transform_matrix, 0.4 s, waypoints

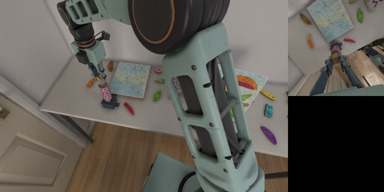R 275 520 234, 0 1 -100, -1 -100 -1, 23. Base. Camera -17 165 720, 49 23 -84, 43 -90 0
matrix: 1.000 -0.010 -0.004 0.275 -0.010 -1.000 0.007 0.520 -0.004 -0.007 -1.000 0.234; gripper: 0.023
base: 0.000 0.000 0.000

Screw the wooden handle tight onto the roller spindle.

matrix: 0.998 -0.070 -0.004 0.275 -0.070 -0.998 0.007 0.519 -0.004 -0.007 -1.000 0.234; gripper: 0.016
